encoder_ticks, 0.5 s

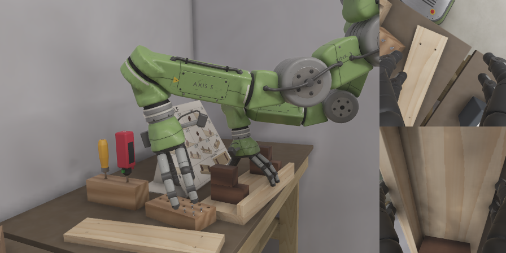R joints -20 2 5 91 133 137 154, 378 -68 35, -19 2 -98, 98 -8 -19, 126, tips 18 -82 141, 18 81 142, -18 81 142, -18 -82 141. L joints 30 -19 72 51 105 164 15, 375 368 168, -23 -13 -97, -50 87 0, 120, tips 19 68 147, 18 -68 147, -18 -68 147, -18 68 147. Torso joints 823. Base. Camera 22 981 420, 47 -87 -17, -88 -47 -4
1821,2067,2100,3086,3564,3604,3801,126,18,-82,141,18,81,142,-18,81,142,-18,-82,141,2389,1826,2868,2623,3244,3920,2221,120,19,68,147,18,-68,147,-18,-68,147,-18,68,147,823,0,0,2048

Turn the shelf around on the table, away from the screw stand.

1879,2046,2116,3087,3527,3615,3635,126,18,-14,144,18,-20,123,-18,-20,125,-18,17,127,2388,1826,2869,2623,3243,3921,2222,120,19,68,147,18,-68,147,-18,-68,147,-18,68,147,823,0,0,2048
